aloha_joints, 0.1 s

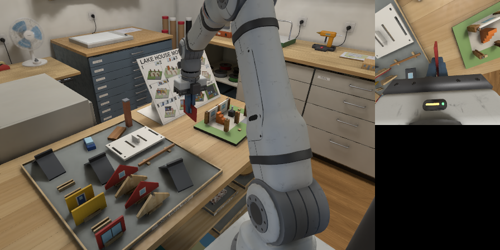R joints 25 29 96 1 54 -12, 562 -226 142, 0 1 -100, -22 -97 -1, 5. Torso joints 552. Base. Camera -56 345 585, 63 -57 -52, -67 -74 1
[0.428, 0.514, 1.682, 0.012, 0.950, -0.210, 0.05, 0.552, 0.000, 0.000, 0.000]

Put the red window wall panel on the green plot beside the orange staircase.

[0.522, 0.557, 1.607, -0.002, 0.976, -0.456, 0.00, 0.552, 0.000, 0.000, 0.000]
